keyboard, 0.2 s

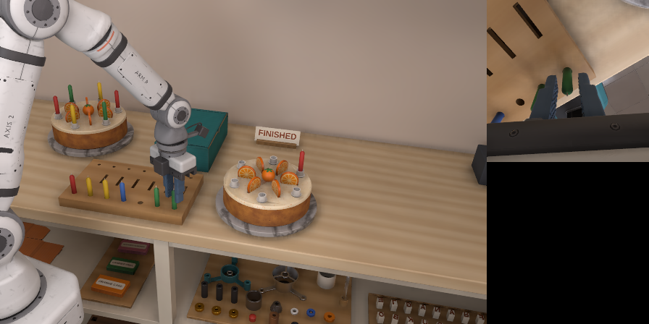R -140 685 975, 0 100 0, 75 0 -66, 24. Base. Camera 752, 2 52 86, 100 -4 0

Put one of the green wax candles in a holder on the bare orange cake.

> f1 x23
